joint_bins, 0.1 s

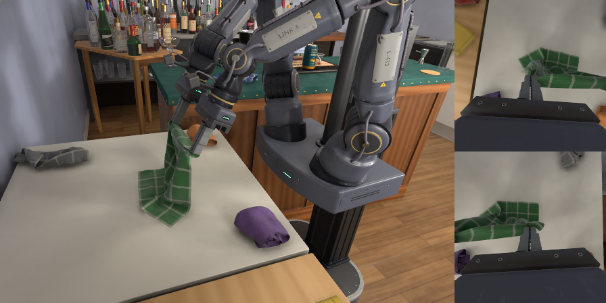R joints -39 22 -16 108 -36 39 47, 488 -88 960, 45 1 -89, 1 -100 0, 2. L joints -44 22 -23 108 -32 37 42, 488 95 960, 45 -1 -89, 0 -100 1, 2. Torso joints 444. Base. Camera 685 681 1301, -37 -79 -49, -91 40 4

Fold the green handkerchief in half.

126 129 127 136 127 124 133 0 126 129 127 136 127 124 133 2 128 128 128 128
